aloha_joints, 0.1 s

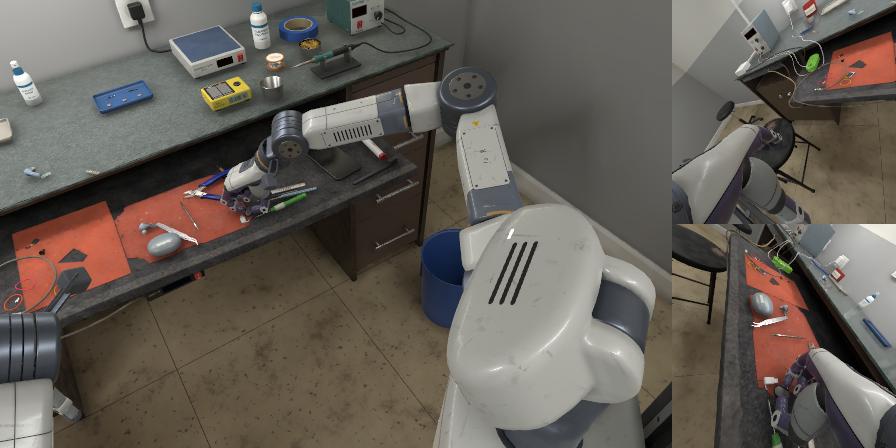R joints -40 110 31 96 97 -40 13, 578 -441 761, 2 0 -100, 99 14 2, 5, tips 18 32 106, 18 61 108, 7 44 69, -10 41 61, -21 40 55. L joints 94 23 -66 86 59 -97 55, 635 75 907, 0 0 -100, -100 0 0, 96, tips 15 12 123, 21 -106 124, 4 -106 125, -13 -107 122, -28 -104 102. Torso joints 427. Base. Camera 161 234 1503, 22 -66 -72, -96 -27 -5
[1.648, 0.399, -1.149, 1.499, 1.036, -1.689, 0.956, 1.00, 0.015, 0.012, 0.123, 0.021, -0.106, 0.124, 0.004, -0.106, 0.125, -0.013, -0.107, 0.122, -0.028, -0.104, 0.102, -0.693, 1.928, 0.534, 1.674, 1.685, -0.700, 0.226, 0.06, 0.018, 0.032, 0.106, 0.018, 0.061, 0.108, 0.007, 0.044, 0.069, -0.010, 0.041, 0.061, -0.021, 0.040, 0.055, 0.427, 0.000, 0.000, 0.000]

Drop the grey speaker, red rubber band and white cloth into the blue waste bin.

[1.648, 0.399, -1.149, 1.499, 1.036, -1.689, 0.956, 1.00, 0.015, 0.012, 0.123, 0.021, -0.106, 0.124, 0.004, -0.106, 0.125, -0.013, -0.107, 0.122, -0.028, -0.104, 0.102, -0.676, 1.928, 0.539, 1.672, 1.694, -0.721, 0.219, 0.02, 0.018, 0.034, 0.105, 0.019, 0.057, 0.106, 0.006, 0.044, 0.069, -0.010, 0.041, 0.061, -0.021, 0.040, 0.055, 0.427, 0.000, 0.000, 0.000]
